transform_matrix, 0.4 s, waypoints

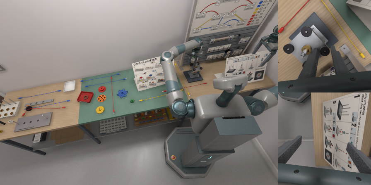R 487 -465 345, 0 0 -100, 100 1 0, 128. L 662 -15 157, 0 0 -100, 40 92 0, 34. Base. Camera -381 449 1192, 58 6 -82, -1 -100 -8
right matrix: -0.007 1.000 -0.002 0.487 1.000 0.007 0.003 -0.465 0.003 -0.002 -1.000 0.345; gripper: 0.128
left matrix: -0.916 0.402 -0.004 0.662 0.402 0.916 -0.001 -0.015 0.003 -0.003 -1.000 0.157; gripper: 0.034
base: 0.000 0.000 0.000

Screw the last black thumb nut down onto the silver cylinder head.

left matrix: -0.896 -0.444 -0.003 0.662 -0.444 0.896 -0.001 -0.014 0.003 0.001 -1.000 0.157
